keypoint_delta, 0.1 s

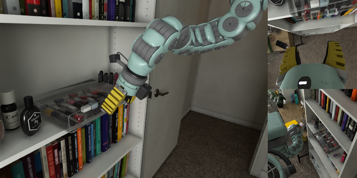R -32 227 493, -38 90 23, 53 1 85, 68. Camera 348, 2 34 94, 100 -6 0

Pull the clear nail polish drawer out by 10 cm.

R523530541474480519467480511
